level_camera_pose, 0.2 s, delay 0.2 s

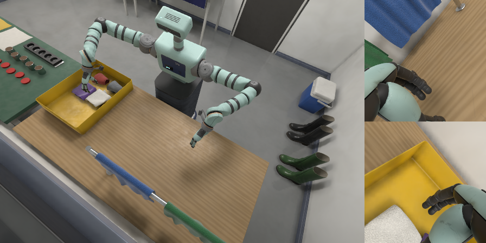R -502 873 761, 9 99 14, -51 17 -84, 66, tips 13 0 104, 18 79 106, 3 79 106. L 159 859 396, 0 100 0, 62 0 78, 36, tips 13 -15 105, 18 -64 105, 4 -64 105. Base. Camera 1832, 8 85 52, 100 -10 0
R375718440509599514449517416066t500500500i500500500m500500500 L540715349500600500562500578036t500500500i500500500m500500500 B500500500

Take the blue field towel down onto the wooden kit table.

Ri500499500m500499500 L540715349500600500563500578036i500499500 B510616488
